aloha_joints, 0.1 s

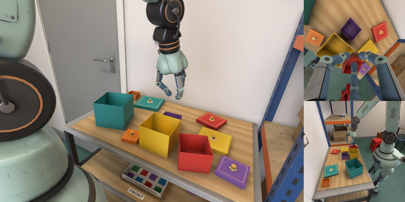R joints 33 0 131 11 26 44, 337 -210 213, 26 -14 -95, 6 -98 16, 26, tips 0 -21 147, 18 11 147, -18 10 147. Torso joints 285. Base. Camera -174 -293 417, 86 28 -43, 32 -95 3
[0.568, 0.000, 2.284, 0.196, 0.454, 0.770, 0.18, 0.000, -0.021, 0.147, 0.018, 0.011, 0.147, -0.018, 0.010, 0.147, 0.285, 0.000, 0.000, 0.000]

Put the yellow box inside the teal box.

[0.558, 0.088, 2.276, 0.157, 0.532, 0.808, 0.19, 0.000, -0.021, 0.147, 0.019, 0.011, 0.147, -0.019, 0.010, 0.147, 0.285, 0.000, 0.000, 0.000]
